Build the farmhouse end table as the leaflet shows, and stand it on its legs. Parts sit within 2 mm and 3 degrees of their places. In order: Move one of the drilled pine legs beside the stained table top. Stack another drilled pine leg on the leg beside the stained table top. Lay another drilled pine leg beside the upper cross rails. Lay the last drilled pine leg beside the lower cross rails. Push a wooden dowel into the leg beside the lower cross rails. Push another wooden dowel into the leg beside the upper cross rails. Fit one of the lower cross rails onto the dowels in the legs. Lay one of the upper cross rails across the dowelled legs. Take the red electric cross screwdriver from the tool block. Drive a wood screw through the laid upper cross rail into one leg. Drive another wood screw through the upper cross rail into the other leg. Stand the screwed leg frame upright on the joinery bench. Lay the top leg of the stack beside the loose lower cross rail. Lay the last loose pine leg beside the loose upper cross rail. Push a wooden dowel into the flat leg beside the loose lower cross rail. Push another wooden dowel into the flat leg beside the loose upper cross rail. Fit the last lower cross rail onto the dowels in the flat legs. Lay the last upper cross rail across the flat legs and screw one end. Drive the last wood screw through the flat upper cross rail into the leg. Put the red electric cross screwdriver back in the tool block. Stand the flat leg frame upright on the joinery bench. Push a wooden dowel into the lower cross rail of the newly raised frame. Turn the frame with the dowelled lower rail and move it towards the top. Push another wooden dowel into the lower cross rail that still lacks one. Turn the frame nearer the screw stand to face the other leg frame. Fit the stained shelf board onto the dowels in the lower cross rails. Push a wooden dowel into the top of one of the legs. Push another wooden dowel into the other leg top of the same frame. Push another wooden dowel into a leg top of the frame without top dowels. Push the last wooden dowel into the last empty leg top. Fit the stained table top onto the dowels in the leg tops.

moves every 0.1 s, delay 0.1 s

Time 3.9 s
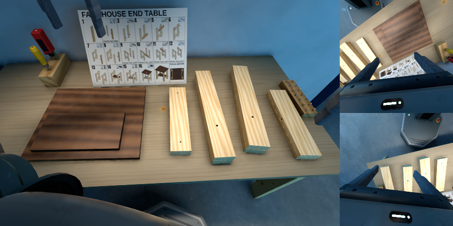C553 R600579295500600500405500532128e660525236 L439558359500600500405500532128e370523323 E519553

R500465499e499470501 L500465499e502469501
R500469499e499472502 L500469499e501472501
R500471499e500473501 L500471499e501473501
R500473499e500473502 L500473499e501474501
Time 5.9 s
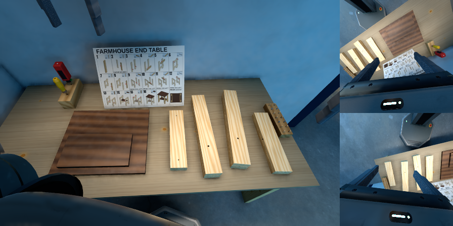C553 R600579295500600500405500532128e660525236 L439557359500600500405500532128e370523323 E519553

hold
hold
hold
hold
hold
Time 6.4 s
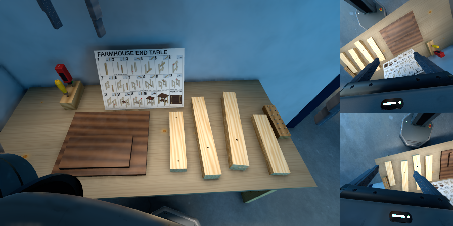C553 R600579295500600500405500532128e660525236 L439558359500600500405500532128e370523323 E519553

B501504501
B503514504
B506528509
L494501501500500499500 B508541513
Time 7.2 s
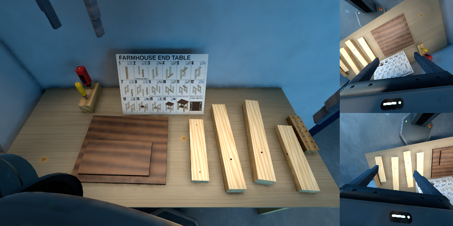C553 R600579295500600500405500532128e660524236 L439558359500600500405500532128e370523322 E519553

B511558518
B510550516
L503498497 B508540514
B505528510
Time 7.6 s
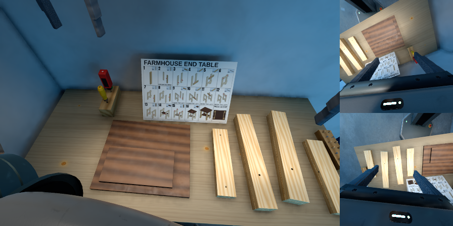C553 R600579295500600500405500532128e662525235 L440558359501600500405501532128e371523322 E519553

B502515505
hold
hold
L503498498
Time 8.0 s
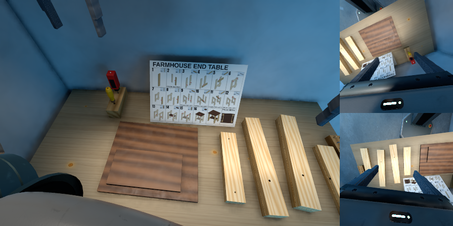C553 R601579295500600500405500532128e661525235 L440557358500600500405500532128e370523323 E519553

hold
hold
hold
hold
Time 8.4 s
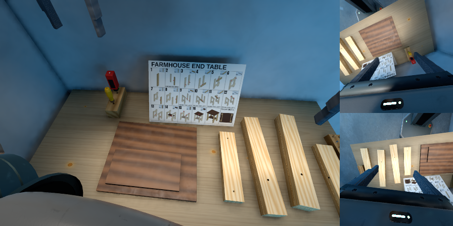C553 R600579295500600500405500532128e660525236 L439558359500600500405500532128e370523322 E519553

hold
hold
hold
hold
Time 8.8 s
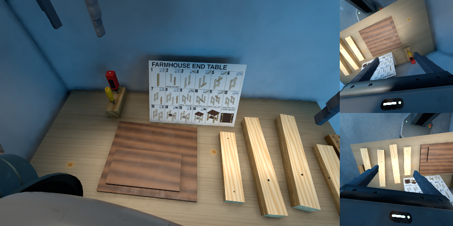C553 R600579295500600500405500532128e660525236 L439557359500600500405500532128e369523323 E519553

hold
R500504500500500500472
R501511502500499500500
R502524506500498500500
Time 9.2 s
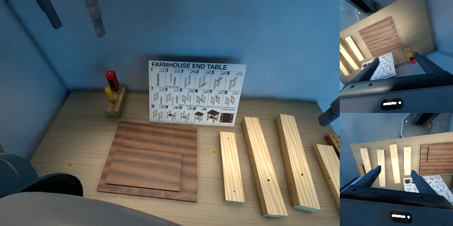C553 R600580296500600500405500532100e660525236 L439557359500600500405500532128e370523322 E519553

R503536510500497500500
R504551514500496500500
R505562518501495500500e502527513
R505570520501494500500e501531516
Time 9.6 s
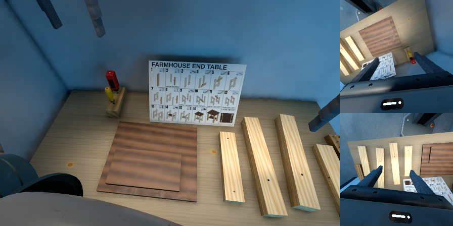C553 R601594300500600499404500528100e661532240 L439557359500600500405500532128e370523323 E519553

R506574521501494500500e500531517
R506576521501494500500e498533520
R506577522501493500500
R506577522501493500500
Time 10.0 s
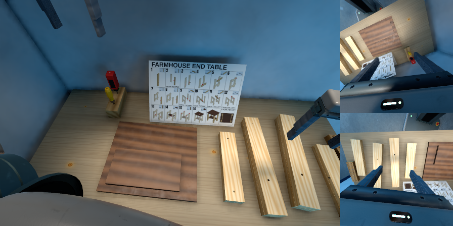C553 R603617307499600499402500522100e661542245 L439557359500600500405500532128e370523322 E519553

R506578522501493500500
R506578522501494499500e493537523
R506578523501494499500e491535525
R506577523501494499500
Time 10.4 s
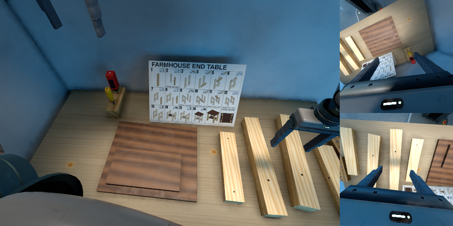C553 R605642314500600499401500515100e659553252 L439558359500600500405500532128e369523322 E519553

R506574522501494500500
R506567519501494500500
R505557517502495500500
R504543513
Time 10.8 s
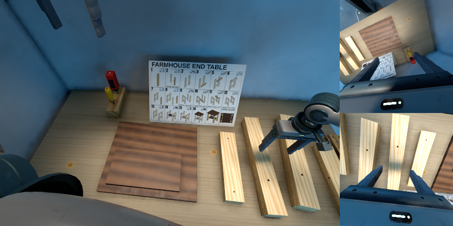C553 R607664320500600499400500509100e655564258 L439558359500600500405500532128e370523322 E519553

R502529508501498500500
R502516505
R501507502501499500500
hold
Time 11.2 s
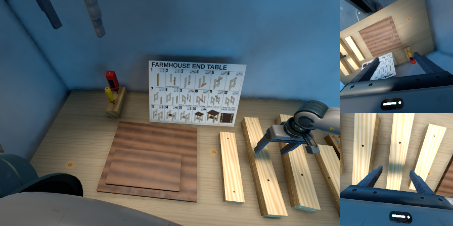C553 R607671322500600500400500507100e654568261 L439558359500600500405500532128e369523322 E519553

hold
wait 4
R500498498
hold
hold
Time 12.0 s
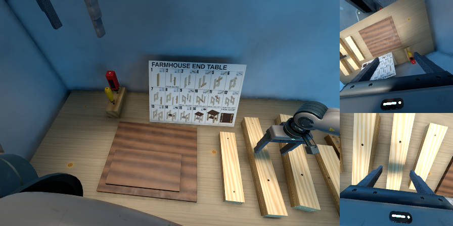C553 R607671323500600500400500506100e654568260 L439558359500600500405500532128e370523322 E519553

hold
hold
R500504499
R500510499
R499521499
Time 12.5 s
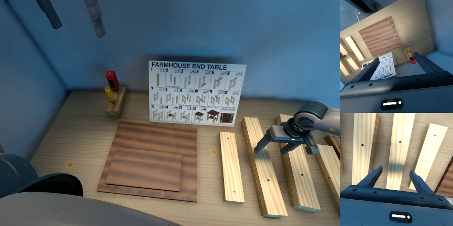C553 R607672322500600500400500506100e654568260 L439558359500600500405500532128e370523322 E519553

R499529499e493514509
R499534499
R500535499
R500534498
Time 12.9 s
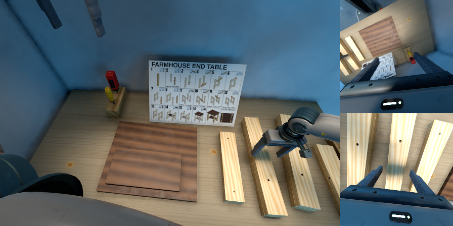C553 R607682322500600500400500506100e652573262 L439557359500600500405500532128e370523322 E519553

R500532498
R500527499
R500521499
hold
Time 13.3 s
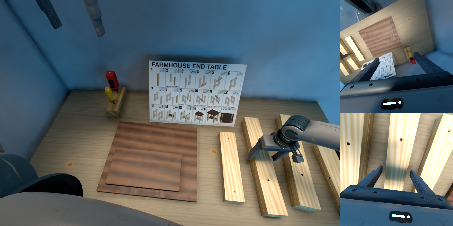C553 R607691322500600500400500506100e650578264 L439557359500600500405500532128e370523322 E519553

R500506499
hold
R500500499500500500460
R500499499500500500460
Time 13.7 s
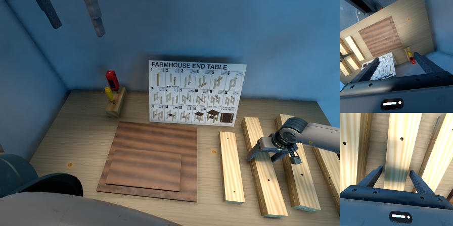C553 R607692322500600500400500506091e650579264 L439557359500600500405500532128e370523322 E519553

R500499499500500500460
R500499499500500500490
R500499499500500500490
R500499499500500500490
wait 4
R500493499
R499486499
R497477496
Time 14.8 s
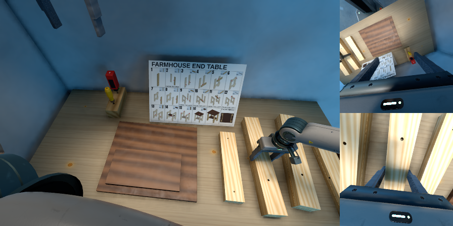C553 R607692322500600500400500506074e650578264 L439557359500600500405500532128e370523322 E519553

R493471493
R485469484
R477471475
R466472467
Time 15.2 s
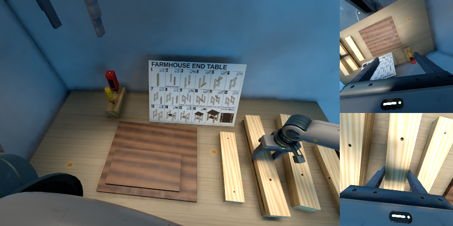C553 R604684319500600500400500506074e652575261 L439557359500600500405500532128e369523322 E519553

R457473463e501492501
R447476465
R440480471
R433486479
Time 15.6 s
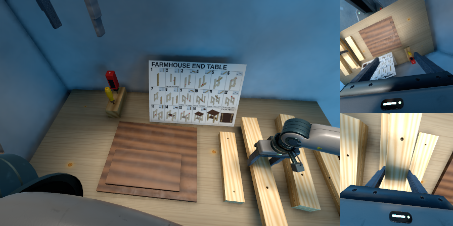C553 R591677309500600501400500507074e651573263 L439557359500600500405500532128e369523322 E519553

R426490486
R420493491
R415495492
R412495493
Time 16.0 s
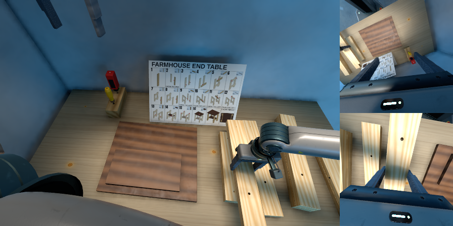C553 R569674305500600500400500507074e641580277 L439557359500600500405500532128e370523322 E519553

R410496492
R410495493e430524554
R411496494e425523550
R417498497e426520543
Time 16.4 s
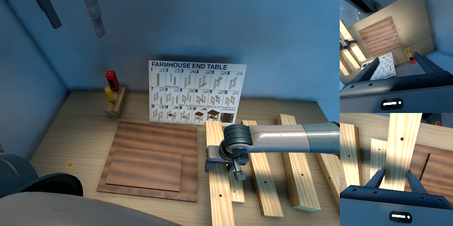C553 R541674303500600500400500507074e620588294 L439557359500600500405500532128e370523322 E519553

R423501501e427518536
R431506510
R437511519
R444517527
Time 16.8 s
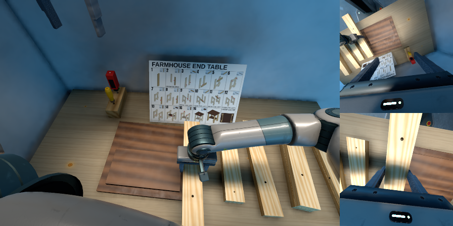C553 R518675304500600500400501506074e599594304 L439557359500600500405500532128e370523322 E519553

R450521530
R462524527
R474525520
R486524511
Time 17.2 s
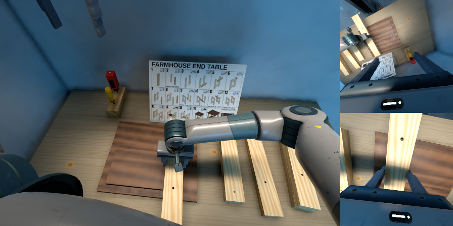C553 R503682313500600499400500506074e585598307 L440558359500600500405500532128e371523322 E519553

R495519505
R499512501
hold
hold
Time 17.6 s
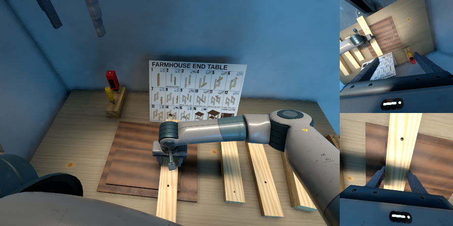C553 R500689315500600500400500506074e582601306 L440557359500600500405500532128e370523322 E519553

hold
hold
hold
hold
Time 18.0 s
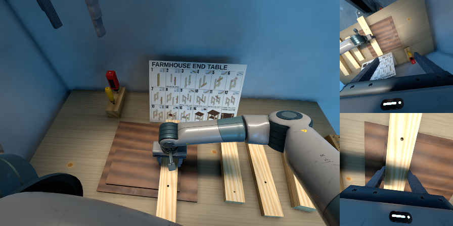C553 R500689315500600500400500506074e582601306 L440557359500600500405500532128e370523322 E519553

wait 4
R501499499
R502500499
R502502499
R501502499
hold
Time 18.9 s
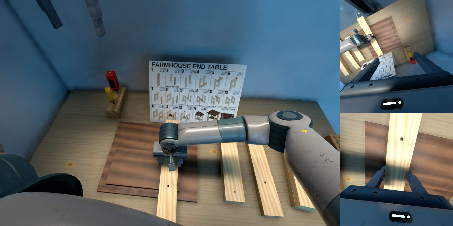C553 R500690315500600500400500506074e582601306 L440557359500600500405500532128e370523322 E519553

R500500499
hold
hold
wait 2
R501499499500500500520
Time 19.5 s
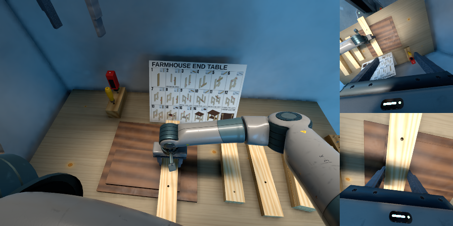C553 R500691315500600500400500506074e582602305 L440557359500600500405500532128e370523322 E519553

hold
hold
hold
R500497499
R500491498
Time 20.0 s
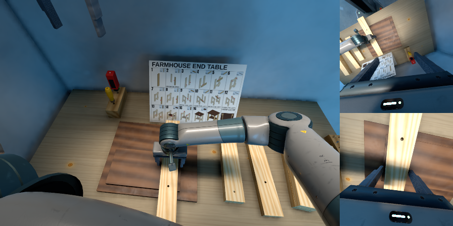C553 R500691315500600500400500506094e582602306 L440558359500600500405500532128e370523322 E519553

R501481499
R503471499
R510467500500500500506
R520471500
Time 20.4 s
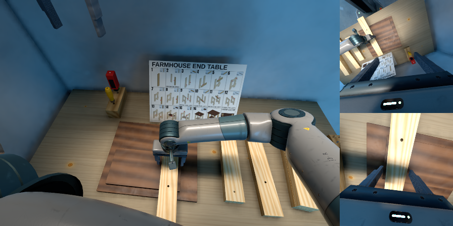C553 R501684315500600500400500506096e584598307 L440558359500600500405500532128e370523322 E519553

R535479501
R550486501
R563490502
R574491503
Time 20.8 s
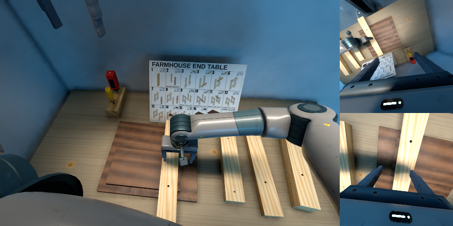C553 R514678316500600500400500506100e597592305 L440558359500600500405500532128e371523322 E519553

R580491503
R584491504
R585493503500500499500
R585495504
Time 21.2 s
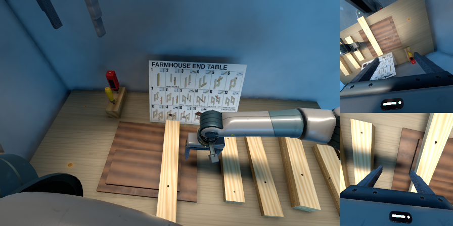C553 R539676318499600500400499506100e618586296 L439557359500600500405500532128e370523322 E519553

R585497503
R585499503
R586501504
R585504504
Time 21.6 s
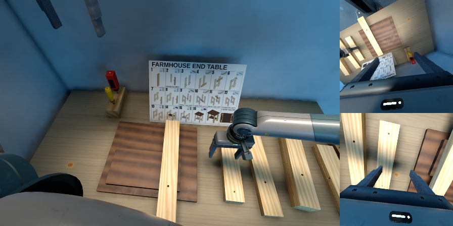C553 R565676319500600500400500506100e636579283 L439557359500600500405500532128e370523322 E519553

R585505504
R584506503
R580506503
R572505503
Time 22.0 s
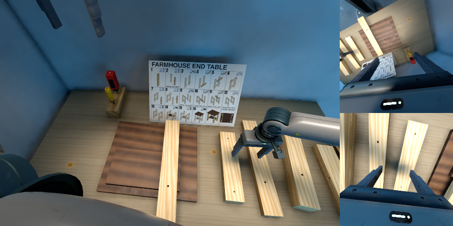C553 R590678321500600500400500506100e648575269 L439557359500600500405500532128e370523322 E519553

R558504502
R542503501
R526501500
R514500500
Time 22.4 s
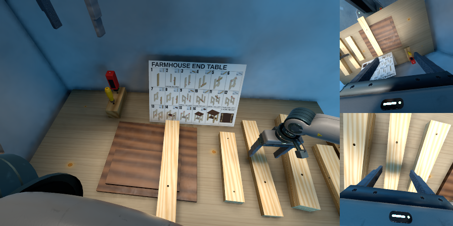C553 R606679322500600500400500506100e652574261 L439557359500600500405500532128e369523322 E519553

hold
hold
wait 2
R500504499
R500510499
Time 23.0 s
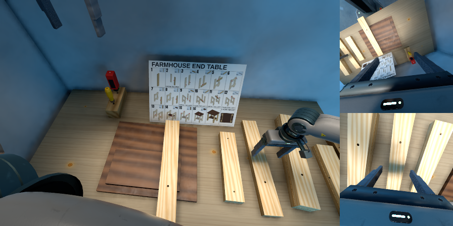C553 R607679322500600500400500506100e653573261 L439557359500600500405500532128e370523322 E519553

R500520499
R500529499
R500534499
R500535499
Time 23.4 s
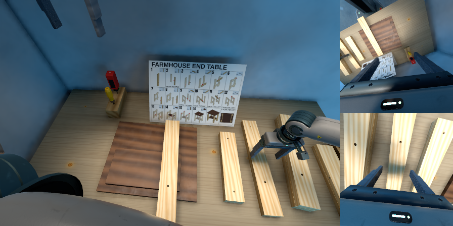C553 R607685322500600500400500506100e651578262 L439557359500600500405500532128e370523322 E519553

R500534499
R500532499
R500527499
R499520499
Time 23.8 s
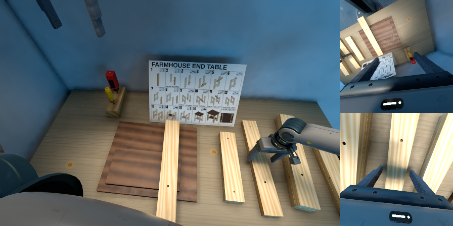C553 R607696322500600500400500506100e648584263 L439557359500600500405500532128e370523322 E519553

R500512499
R500506499
hold
R500500500500500500460
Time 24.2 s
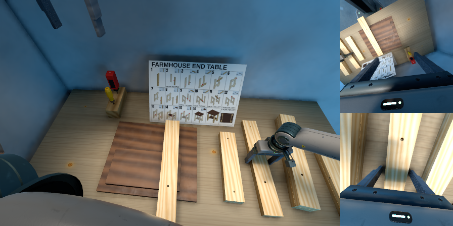C553 R607701322500600500400500506100e647586264 L439557359500600500405500532128e370523322 E519553

R500499500500500500460
R500499499500500500460
R500499499500500500490
R500499499500500500490
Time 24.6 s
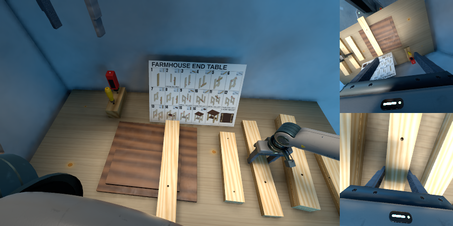C553 R607701322500600500400500506074e647586264 L439557359500600500405500532128e370523322 E519553

R500499499500500500490
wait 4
R500493499
R500486499e503490501
R499478495
R499472490
R498472477
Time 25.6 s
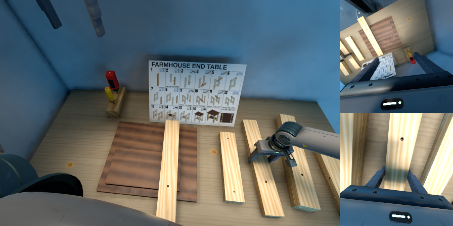C553 R607697322500600500400500506074e649582263 L439557359500600500405500532128e369523322 E519553

R496474468
R487478461
R477480461
R462482470
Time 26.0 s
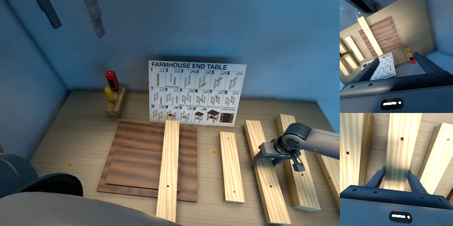C553 R605690313501600500400500506074e653579256 L439557359500600500405500532128e369523322 E519553

R449484480
R434484488
R424484492e474513541
R416483493e466516549
